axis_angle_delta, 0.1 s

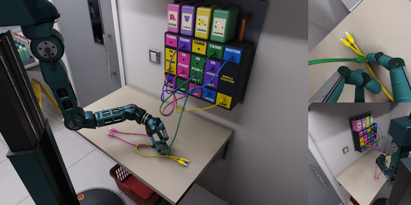R 499 -93 947, 41 -52 -75, -73 31 -61, 37, tips 0 29 106, 22 13 152, -22 13 152. Base. Camera 338 -815 1713, 12 82 -56, 99 -16 -2

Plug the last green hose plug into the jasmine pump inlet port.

position: 1.1 -0.8 -0.3; rotation: -0.06 0.21 0.98 0.6; gripper: 3.7; thumb: 0.0 0.0 -0.1; index: 0.0 0.0 -0.1; middle: 0.0 0.0 0.0
base: 0.0 0.0 0.0
